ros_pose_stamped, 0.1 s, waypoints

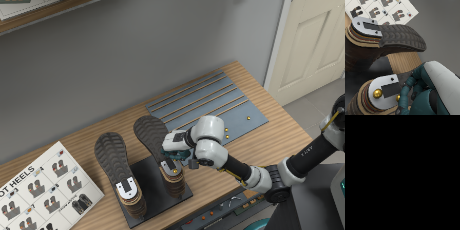R 488 -228 1035, 4 -1 -100, 94 -34 4, 0, tips 17 41 104, 20 51 105, 7 43 67, -9 40 59, -21 40 54. Base. Camera 442 268 1956, 4 -59 -81, -100 3 -7
pose: {position: {x: 0.4883, y: -0.2283, z: 1.0346}, orientation: {x: 0.817, y: 0.576, z: 0.013, w: 0.013}}
gripper: {position: 0.0000}
thumb: {thumb_x: 0.0172, thumb_y: 0.0408, thumb_z: 0.1042}
index: {index_x: 0.0197, index_y: 0.0509, index_z: 0.1054}
middle: {middle_x: 0.0068, middle_y: 0.0433, middle_z: 0.0674}
ring: {ring_x: -0.0094, ring_y: 0.0403, ring_z: 0.0595}
little: {little_x: -0.0209, little_y: 0.0403, little_z: 0.0539}
base: {forward: 0.0000, left: 0.0000, turn_left: 0.000}

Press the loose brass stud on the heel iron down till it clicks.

pose: {position: {x: 0.4853, y: -0.2275, z: 1.0149}, orientation: {x: 0.819, y: 0.574, z: -0.002, w: 0.002}}
thumb: {thumb_x: 0.0222, thumb_y: 0.0646, thumb_z: 0.0870}
index: {index_x: 0.0248, index_y: 0.0277, index_z: 0.0881}
middle: {middle_x: 0.0068, middle_y: 0.0433, middle_z: 0.0634}
ring: {ring_x: -0.0095, ring_y: 0.0403, ring_z: 0.0573}
little: {little_x: -0.0211, little_y: 0.0412, little_z: 0.0512}
base: {forward: -0.0009, left: -0.0002, turn_left: 0.000}
